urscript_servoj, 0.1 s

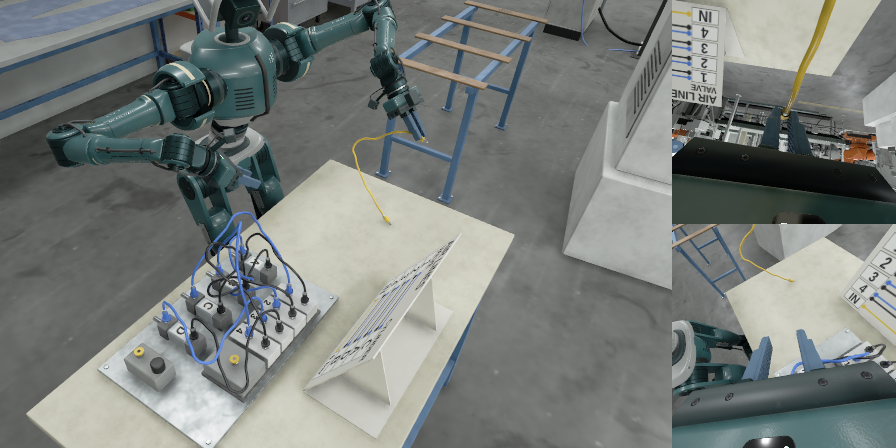R joints 105 94 -92 115 134 -70 -55, 378 -297 308, 24 74 -63, 95 -30 1, 35. L joints 123 31 -114 96 77 -59 -113, 605 126 337, 69 -4 -72, 6 100 0, 11. Torso joints 451. Base. Camera 1096 -982 1038, -42 62 -66, 80 60 6
servoj([1.8258, 1.6389, -1.6011, 2.0069, 2.3468, -1.2141, -0.9524]) # right
rq_move(173) # right
servoj([2.1520, 0.5491, -1.9965, 1.6839, 1.3483, -1.0384, -1.9653]) # left
rq_move(229) # left
set_torso([0.451])
set_base([0.000, 0.000, 0.0000])

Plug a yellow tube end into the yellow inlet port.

servoj([1.8109, 1.5805, -1.6079, 1.9751, 2.3478, -1.2075, -0.9734]) # right
servoj([2.1955, 0.5199, -1.9440, 1.6267, 1.4364, -1.1101, -2.0272]) # left
rq_move(254) # left
